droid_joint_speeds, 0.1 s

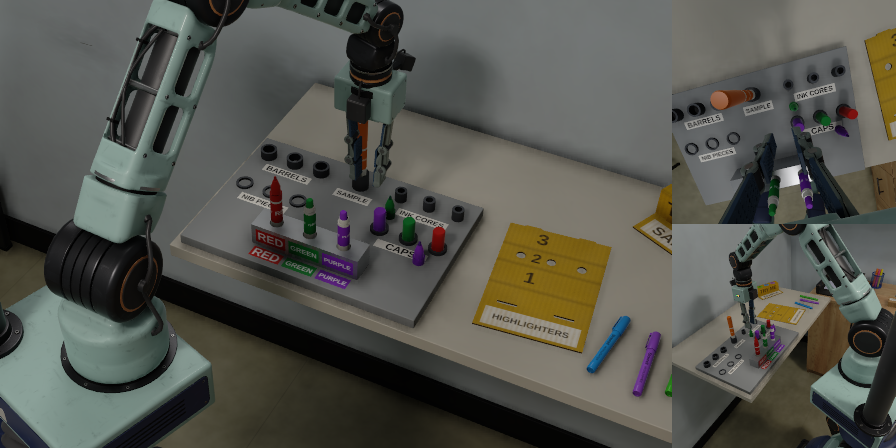R joints -16 35 -12 93 9 53 -19, 557 60 131, 0 0 -100, 32 -95 0, 28. Torso joints 362. Base. Camera -453 -878 1270, 52 52 -67, 71 -70 0

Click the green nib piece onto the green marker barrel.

[0.16, 0.36, 0.04, -0.36, 0.05, 0.00, -0.11, 0.79, 0.001, 0.000, 0.000, 0.00]
